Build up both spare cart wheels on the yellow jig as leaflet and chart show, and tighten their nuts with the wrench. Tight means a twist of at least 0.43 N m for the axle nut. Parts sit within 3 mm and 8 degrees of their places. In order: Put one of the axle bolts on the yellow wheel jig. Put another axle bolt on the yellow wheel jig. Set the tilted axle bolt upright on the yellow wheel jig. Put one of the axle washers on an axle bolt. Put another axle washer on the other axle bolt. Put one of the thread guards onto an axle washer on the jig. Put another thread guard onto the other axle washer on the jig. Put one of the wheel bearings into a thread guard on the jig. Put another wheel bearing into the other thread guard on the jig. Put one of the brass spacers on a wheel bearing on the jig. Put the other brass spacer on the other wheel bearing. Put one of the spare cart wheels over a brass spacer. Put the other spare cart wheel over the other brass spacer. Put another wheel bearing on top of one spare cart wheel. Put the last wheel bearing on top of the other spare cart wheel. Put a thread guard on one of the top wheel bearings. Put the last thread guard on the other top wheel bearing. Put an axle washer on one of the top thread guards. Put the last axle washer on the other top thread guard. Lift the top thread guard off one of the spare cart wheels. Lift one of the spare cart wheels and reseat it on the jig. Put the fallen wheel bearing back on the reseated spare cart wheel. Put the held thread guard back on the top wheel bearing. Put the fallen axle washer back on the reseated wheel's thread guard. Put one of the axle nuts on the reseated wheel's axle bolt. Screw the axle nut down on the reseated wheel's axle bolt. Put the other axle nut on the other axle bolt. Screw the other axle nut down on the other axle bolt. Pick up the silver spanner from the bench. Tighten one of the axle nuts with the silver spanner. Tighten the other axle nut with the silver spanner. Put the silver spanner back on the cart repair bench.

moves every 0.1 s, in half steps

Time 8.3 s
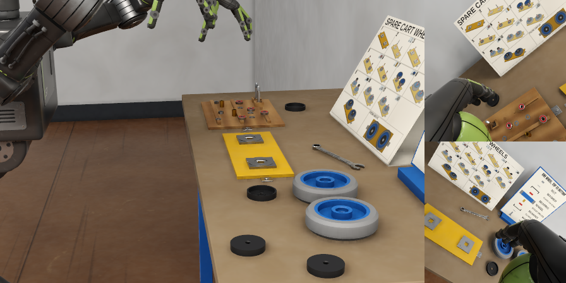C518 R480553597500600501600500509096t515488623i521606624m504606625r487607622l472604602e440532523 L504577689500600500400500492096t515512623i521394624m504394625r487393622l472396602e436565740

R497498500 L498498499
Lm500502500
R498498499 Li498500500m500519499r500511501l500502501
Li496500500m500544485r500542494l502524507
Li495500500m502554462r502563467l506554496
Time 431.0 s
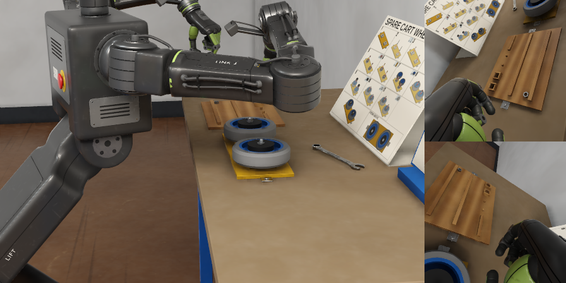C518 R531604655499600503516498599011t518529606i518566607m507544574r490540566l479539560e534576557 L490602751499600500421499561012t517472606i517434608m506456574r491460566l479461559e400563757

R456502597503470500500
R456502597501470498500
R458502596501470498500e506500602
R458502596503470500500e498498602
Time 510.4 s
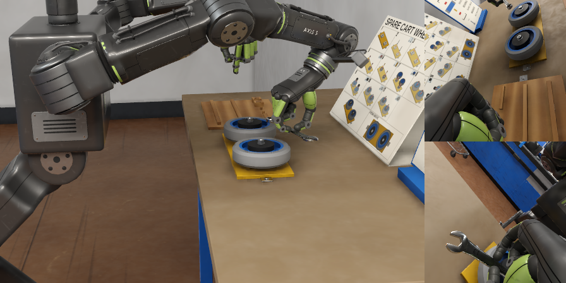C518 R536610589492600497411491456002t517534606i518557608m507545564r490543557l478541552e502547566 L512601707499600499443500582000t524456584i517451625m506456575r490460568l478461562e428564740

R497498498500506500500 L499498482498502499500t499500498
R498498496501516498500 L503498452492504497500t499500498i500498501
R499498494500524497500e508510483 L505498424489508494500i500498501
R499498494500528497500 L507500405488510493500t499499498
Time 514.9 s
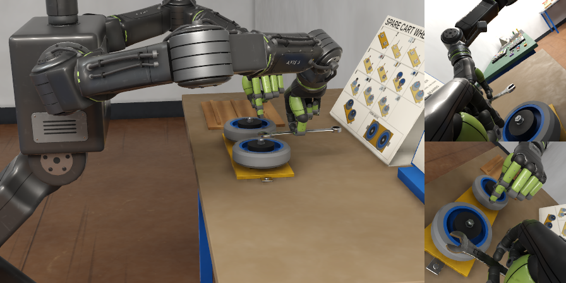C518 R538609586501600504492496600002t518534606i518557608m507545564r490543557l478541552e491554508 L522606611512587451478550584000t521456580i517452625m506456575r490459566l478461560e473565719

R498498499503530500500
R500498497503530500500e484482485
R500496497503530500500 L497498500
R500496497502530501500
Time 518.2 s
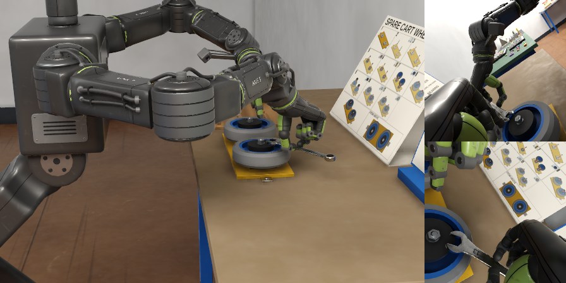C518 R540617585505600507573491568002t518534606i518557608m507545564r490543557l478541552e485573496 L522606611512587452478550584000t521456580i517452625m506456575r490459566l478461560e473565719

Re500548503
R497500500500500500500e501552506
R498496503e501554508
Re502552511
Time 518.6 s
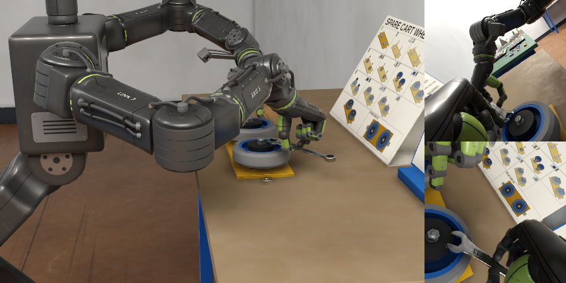C518 R540617585505600508573491567002t518534606i518557608m507545564r490543557l478541552e484584497 L522606611512587451478550584000t521456580i517452625m506456575r490459566l478461560e473564719

Re500552513
Re500544513
hold
hold
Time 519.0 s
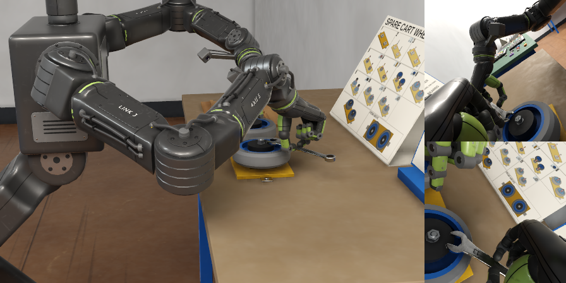C518 R540618585505600508573491567002t518534606i518557608m507545564r490543557l478541552e484592500 L522606611512587452478550584000t521456580i517452625m506456575r490459566l478461560e473564719

hold
R494500508496496502500
R492500514492492504500
R490498513493494502500
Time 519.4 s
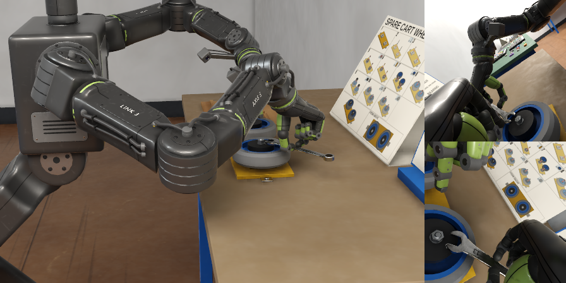C518 R539618586504600505571494570002t518534606i518557608m507545564r490543557l478541552e486592501 L522606611512587452478550584000t521456580i517452625m506456575r490459566l478461560e473564719

R491498508
R490498503
R492498501
R493498500
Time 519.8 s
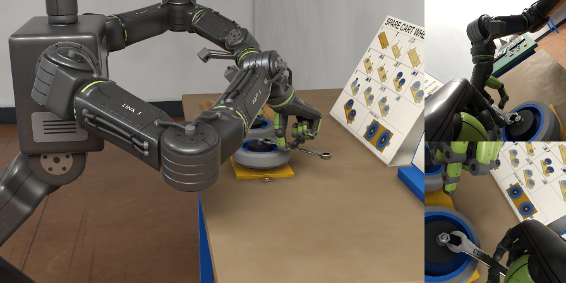C518 R537618587503600504571495570002t518534606i518557608m507545564r490543557l478541552e487592502 L522606611512587452478550584000t521456580i517452625m506456575r490459566l478461560e473564719

R494498501
R498498503
R499498504
R499498504
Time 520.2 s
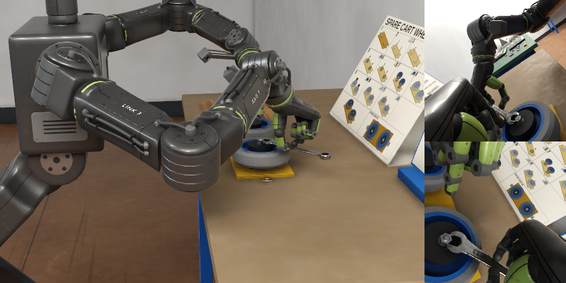C518 R537618588503600504571495570002t517534606i518557608m507545564r490543557l478541552e487592502 L522606611512587452478550584000t521456580i517452625m506456575r490459566l478461560e473564719

Rt499503498
R496496502
R492496501
R488498503
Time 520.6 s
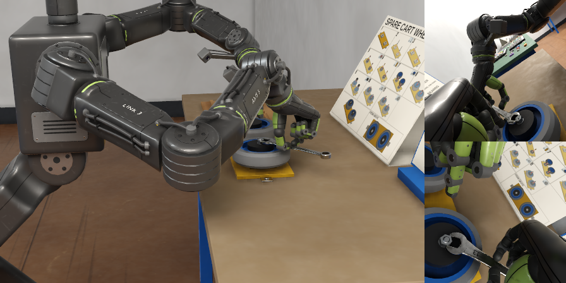C518 R537618588503600504571495570002t517534606i518557609m507545564r490543557l478541552e487592502 L522606611512587452478550584000t521456580i517452625m506456575r490459566l478461560e473564719

R488498506
R488498506
R489498504
R493498502
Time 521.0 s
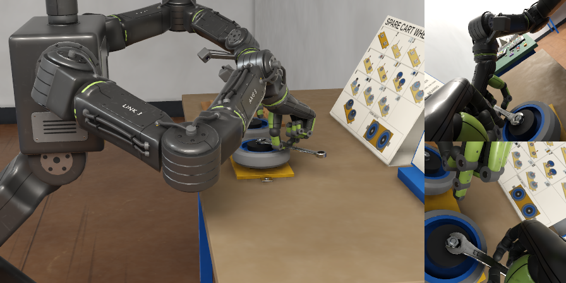C518 R534618589503600504571495570002t517534606i518557609m507545564r490543557l478541552e487592502 L522606611512587451478550584000t521456580i517452625m506456575r490459566l478461560e473564719

hold
hold
R499498502500498503500
R499500502
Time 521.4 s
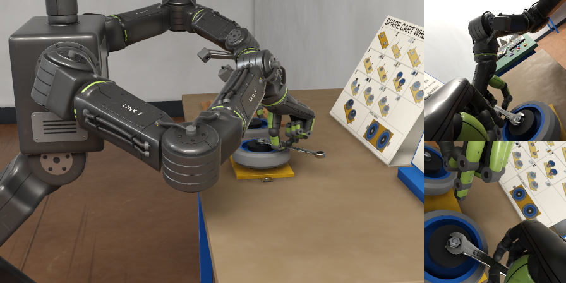C518 R534618589502600504571495571002t517534606i518557609m507545564r490543557l478541552e487592502 L522606611512587452478550584000t521456580i517452625m506456575r490459566l478461560e473564719

R497500500503500502500
R497500500503500502500
R497500500502500504500
R499500502502500504500
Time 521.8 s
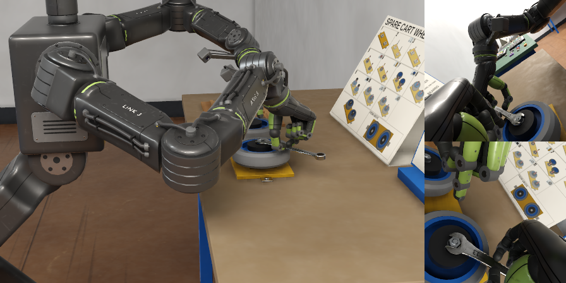C518 R534619589500600506571496571002t517534606i518557609m507545564r490543557l478541552e487593502 L522606611512587452478550584000t521456580i517452625m506456575r490459566l478461560e473564719

R499502502502500504500
R499500502503500502500
R497500500503500502500
R498500499502500504500 L498500496
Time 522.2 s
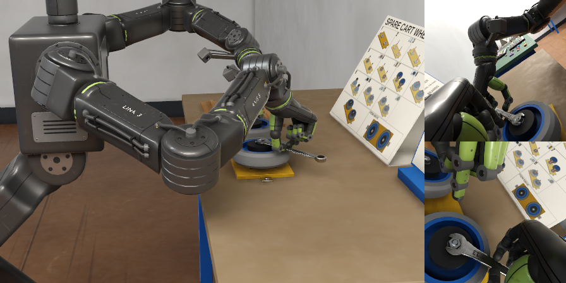C518 R534619590497600508571496570002t517534606i518557609m507545564r490543557l478541552e487593502 L522606611512587452478550584000t521456580i517452625m506456575r490459566l478461560e473564719

R500500500 L504508478
R499500502503500502500 L509518459
R497502500503500502500 L509522444
R498502499502500504500 L509524444
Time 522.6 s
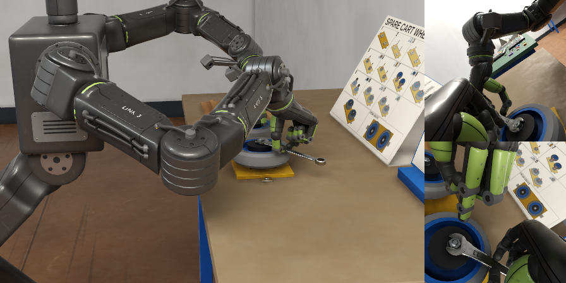C518 R534620590495599510571497570002t516534606i518558609m507545564r490543557l478541552e486594502 L523609603511587452478550584000t521456580i517452625m506456575r490459566l478461560e479565713

R499500502502500504500 L505524464
R499500502503500502500 L502522484
L498516496
L497510500
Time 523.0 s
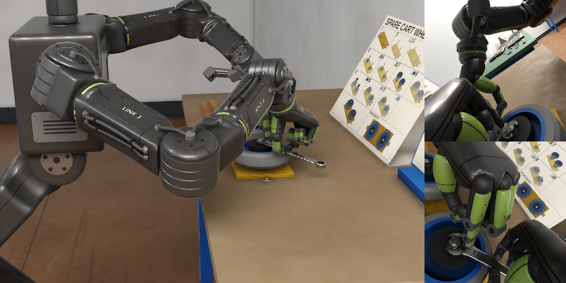C518 R534621590492599511571497570002t516534606i518558609m507545564r490543557l478541552e486594502 L525615598512587452478550584000t521456580i517452625m506456575r490459566l478461560e483567708

L496508502
R497498500 L499506502
Li500501500
L497502500
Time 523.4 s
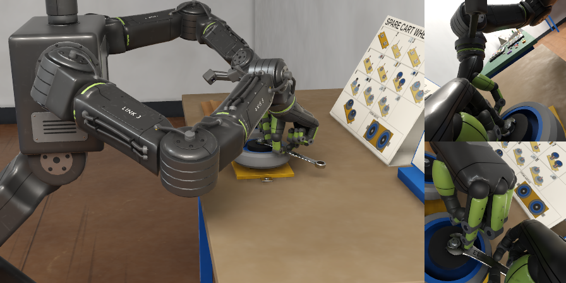C518 R534621590493599511571497570002t516534606i518558609m507545564r490543557l478541552e486594502 L525616598512587451478550584000t521456580i517451625m506456575r490459566l478461560e483569708

hold
hold
Rt500501499i500497499 L496502502
Rt500500501i500499500 L496504502i499501500
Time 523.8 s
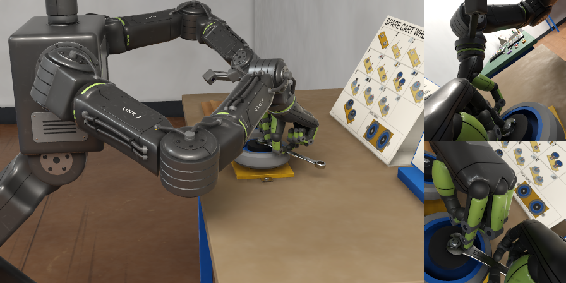C518 R534621590492599511571497570002t516534606i518558609m507545564r490543557l478541552e486594502 L524616598512587451478550584000t521456580i517452625m506456575r490459566l478461560e483569708

Rt500498500i500502500
R500498500t500495500i500504499
R505496494504496498500t500491500i499512499m500499502r500500502l500500502 L496502502
R512496487508494496500t500492501i499511499m500499505r500498504l501498503 Li500503499
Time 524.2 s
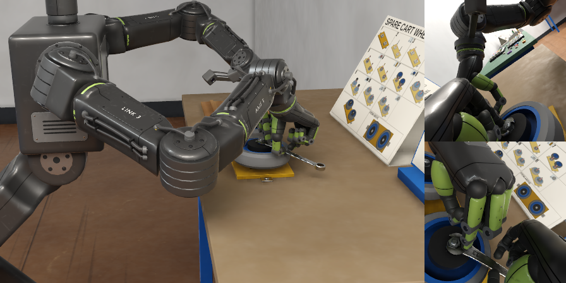C518 R535620589493599512570496571010t516529606i518563608m507545565r490543558l478541552e486594502 L524616598512586451478550584000t521456580i517450625m506456575r490459566l478461560e483569708

R524496475508494496500t500495500m500499507r500500504l501497503
R535498467506496499500m499500506r500499505l501498503
R543502460503498500500m499500504r500499505l500499503 Li500504499
R545504457
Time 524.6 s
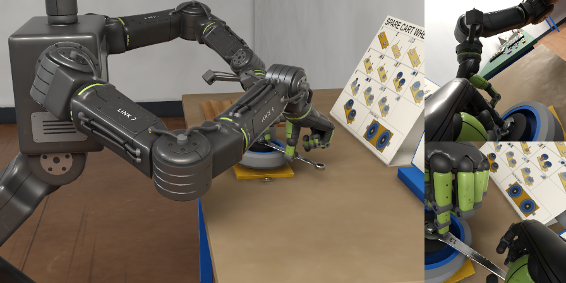C518 R542620583494598517568492573018t516524606i517570608m506544573r490541564l479538557e483595499 L524616598512586451478550584000t521456580i517451625m506456575r490459566l478461560e483569708

R543502460m500500502
R537500468l501501501 Li500503499
R520498483
R506498495l500501501
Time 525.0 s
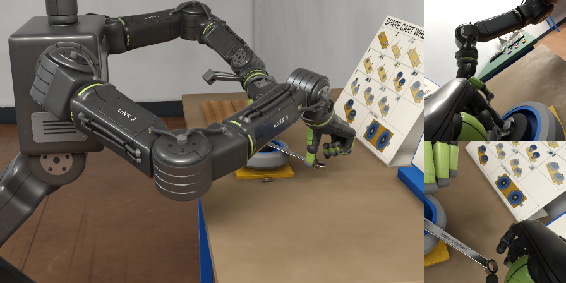C518 R550621575494598517568492573018t516524606i517570608m506544574r490541566l479539558e484594499 L524616598512586451478550584000t521456580i517452625m506456575r490459566l478461560e483569708

Rl500500501
Rl500500501
R496498502
hold
R499502502
R500510503
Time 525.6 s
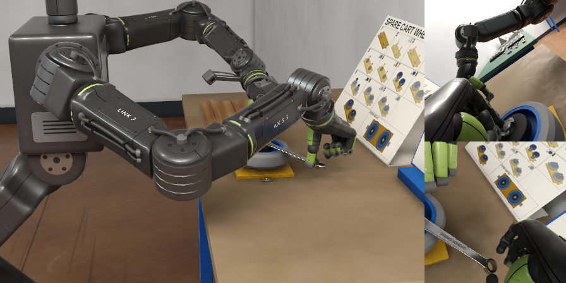C518 R551621575494598517568492573018t516524606i517570608m506544574r490540566l479539559e484594499 L524616598512586451478550584000t521456580i517452625m506456575r490459566l478461560e483569708

R499514504502498501500
R498512503
R499506502500500500500
hold
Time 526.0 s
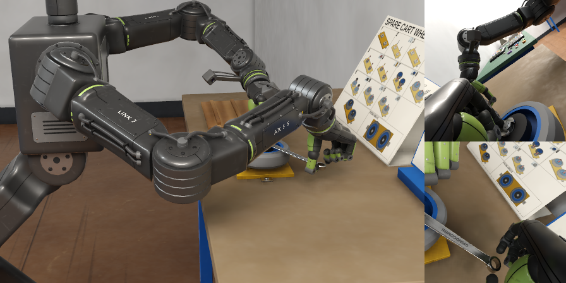C518 R551624576494598517567492574018t516524606i517570608m506544574r490540566l479539559e484596500 L524616598512586451478550584000t521456580i517452625m506456575r490459566l478461560e483569708

R499500502
hold
hold
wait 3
R498496503
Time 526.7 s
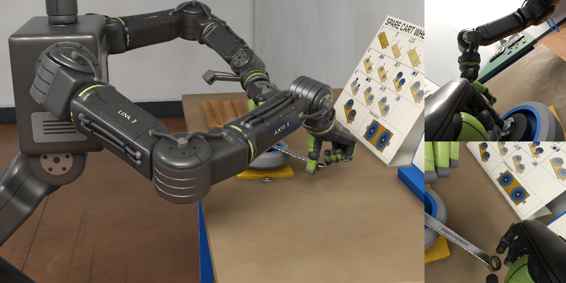C518 R551625576494598517567492573018t516524606i517570608m506544574r490540566l479539559e484596500 L524616598512586451478550584000t521456580i517452625m506456575r490459566l478461560e483569708

hold
Li500503499
hold
Rt501505500i500495500
hold
Ri500495500
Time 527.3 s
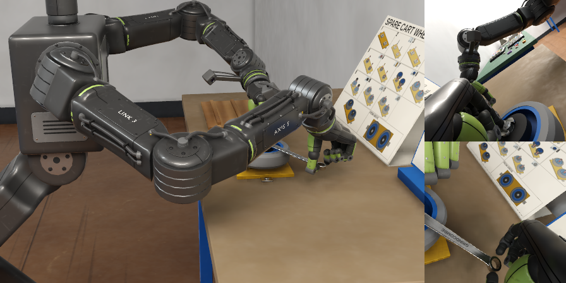C518 R551624576494598517567492573013t517527607i517567608m506544574r490540566l479539559e484596500 L524616598512586451478550584000t521456580i517452625m506456575r490459566l478461560e483569708

Ri501495500
Rt500501500i500495500
Rt500502500i500495500
Rt500503500i500495500
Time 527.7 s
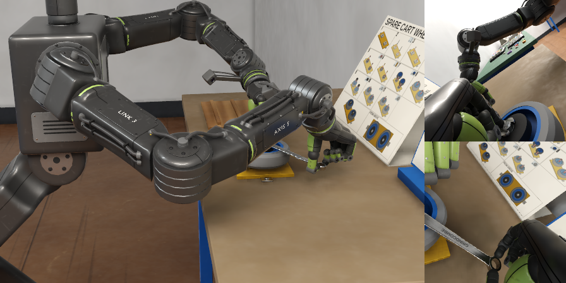C518 R551624576494598517567492573008t517530607i518561608m506543574r490540566l479539559e484596500 L524616598512586451478550584000t521456580i517452625m506456575r490459566l478461560e483569708

Ri500499500
Rt501502499i501497498m500500499
Rt501505497i502493496m500500497r500500497l500500498
Rt501508496i502491495l501500497
R497490498496502495500m500500497r500500497 L496502502
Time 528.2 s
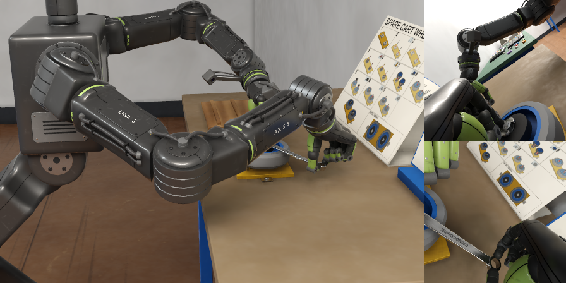C518 R551624576494598517567492573006t518531607i519561608m506544572r490540563l479539558e484596500 L524616598512586451478550584000t521456580i517452625m506456575r490459566l478461560e483569708

R495484496493504492500t500509496i501489495m500500497r500500497l501501497 L496500502
R495482496492504491500m500500497
R495484496492504491500m500500497r500500497l500500498
R497488498m500500497r500500497l500500498
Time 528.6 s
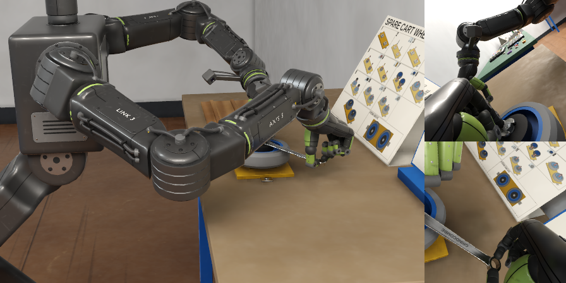C518 R550622575500599512569492572006t518531607i518560608m506544568r490540560l479540555e483594499 L524616598512587451478550584000t521456580i517452625m506456575r490459566l478461560e483568708

hold
Rm500500497r500501498l500501498
hold
hold
R495498496500506500500t501510495m500501498r499501499l500501499
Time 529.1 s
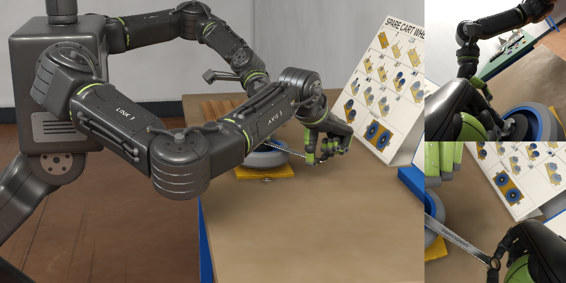C518 R550621575501599511569492572006t518531607i518560608m506544564r490541557l479541552e483594498 L524616598512587451478550584000t521456580i517452625m506456575r490459566l478461560e483568708

R490498493500510500500 L494502501
R487498490500510500500 L494502498
R487496490500510500500r500501499
R487496490500510500500 L493502500i500503498
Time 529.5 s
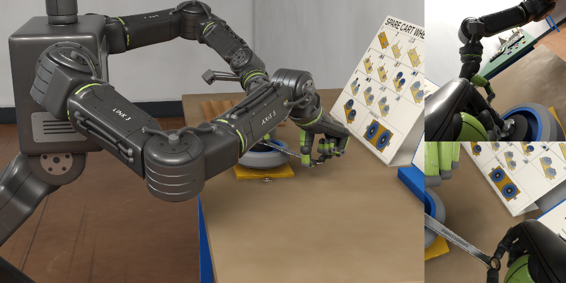C518 R548621573501599511574492566006t518531607i518560609m506545563r490542557l478541551e481594496 L524616598512586451478550584000t521456580i517452624m506456575r490459566l478461560e483568708

R486498492500510500500
R488498493500512500500 L493502500i501504498
R488498493500512500500 Li500499500
R486496492498510499500 L493502500i500504499
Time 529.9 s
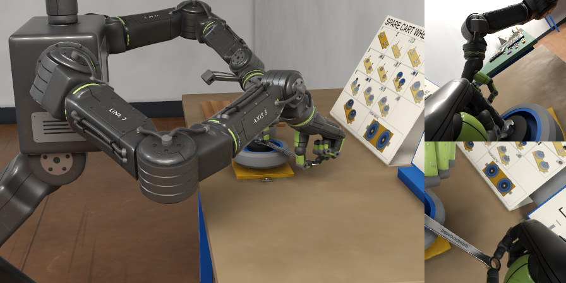C518 R546621571502599511580492560006t518531607i518560609m506545563r490543556l478541551e478593494 L524616598512586451478550584000t521456580i517452624m506456575r490459566l478461560e483568708

R486496492500510500500 Li499499501
R486498492500510500500 L493500500i500501500
R486498492500510500500 L493502500i501504499
R485498494500512500500 Li501506498
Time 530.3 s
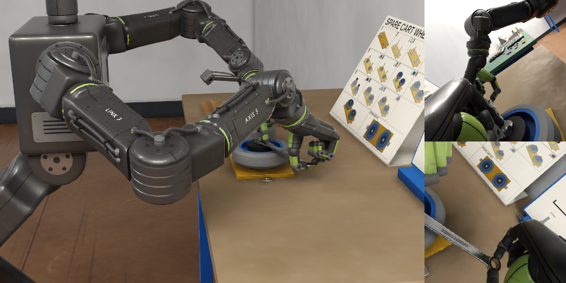C518 R544621569503599511584491553006t518531607i518560609m506545563r490543556l478541551e476593491 L523616597512586451478550584000t521456580i517451625m506456575r490459566l478461560e483567708

R485498494500512500500
R485498494500510500500
R485498494500510500500 L494502501
R485498494499510502500
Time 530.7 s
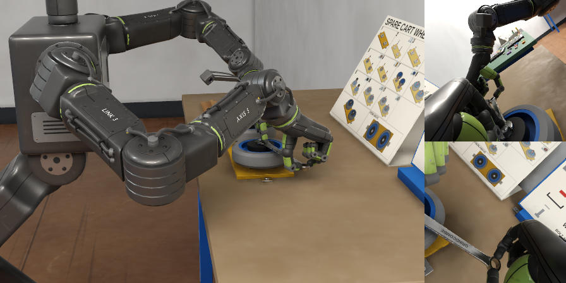C518 R541621567504599511588491546006t517531607i518560609m506545563r490543556l478541551e473592490 L523616597512586451478550584000t521456580i517453624m506456575r490459566l478461560e483567708

R484496495499510502500
R484496495498510499500
R482498494498512499500 Li500503499
R482498494500512500500
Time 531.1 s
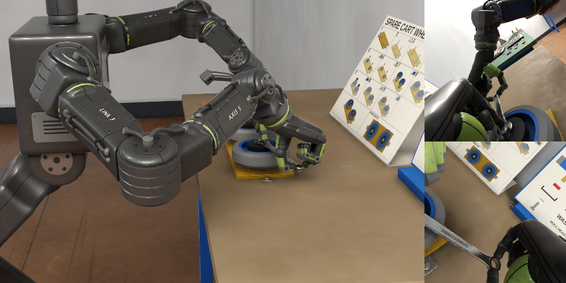C518 R538621565505599510592492537006t517531607i518561609m506545563r490543556l478541551e471592488 L523616597512586451478550584000t521456580i517453624m506456575r490459566l478461560e483567708

R484498495500510500500
R484498495500510500500
R485498496500510500500
R488498499
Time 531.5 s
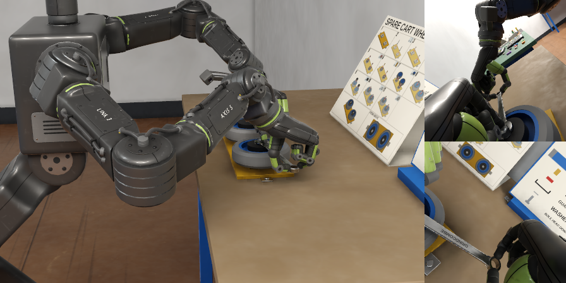C518 R536621564506599510595491531006t517531607i518561609m506545563r490543556l478541551e470592487 L523616597512586451478550584000t521456580i517453624m506456575r490459566l478461560e483567708

Li500503499
hold
Li500502499
R494498501
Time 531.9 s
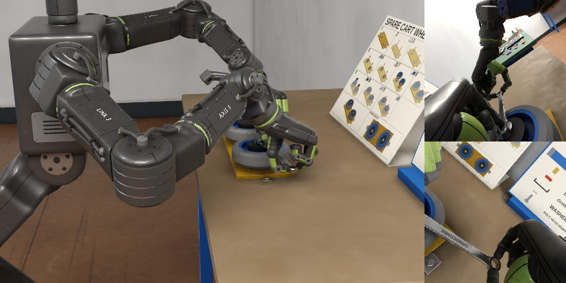C518 R535621564506599510595491531006t517531607i518561609m506545563r490543556l478541551e470592487 L523616597512586451478550584000t521456580i517453624m506456575r490459566l478461560e483567708

R490498500499504502500
R484498498500508500500 L496502502i500501500
R482498497500510500500
R482498497500510500500
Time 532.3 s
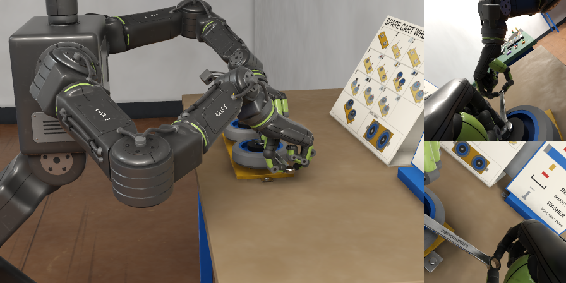C518 R533622563506599510596492526006t517531607i518561609m506545563r490543556l478541551e469592487 L523616597512586451478550584000t521456580i517453624m506456575r490459566l478461560e483567708

Re498490496
hold
hold
hold
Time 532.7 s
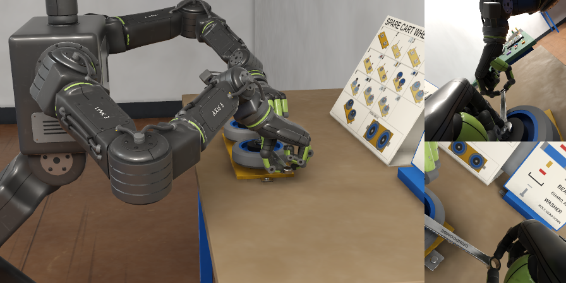C518 R532622563506599510597492523006t517531607i518561609m506545563r490543556l478541551e469590486 L523616597512586451478550584000t521456580i517453624m506456575r490459566l478461560e483567708

R490498500499504502500 L496502502i500501499
R483498500500510500500
R481498498500510500500 L496502502i500500499
R481498498500508500500 Li500501499
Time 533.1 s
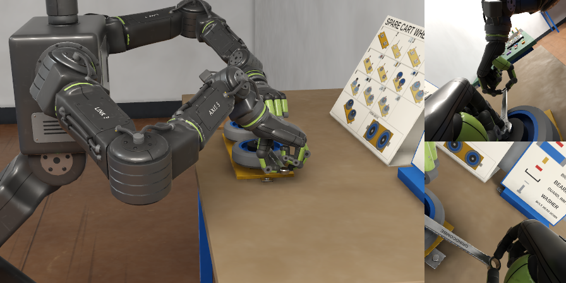C518 R530622563507599510598492518006t517532607i518561609m506545563r490543556l478541551e468590486 L523616597512586451478550584000t521456580i517453624m506456575r490459566l478461560e483567708

R487498500499506502500
Li500500499
Rt501506497
hold
R494498501500498500500 Li500499500
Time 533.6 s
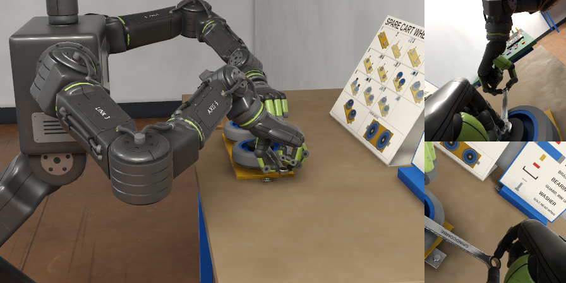C518 R530621563507599509599492515005t517533606i518562610m506545563r490543556l478541551e469590486 L523616597512586451478550584000t521456580i517453624m506456575r490459566l478461560e483567708

R500500503500492500500
R509500504500488500500i503487493 L498504503i499498500
R515498506500484500500 L499504504i499497500
R518498509500482500500i502487492 L502504504
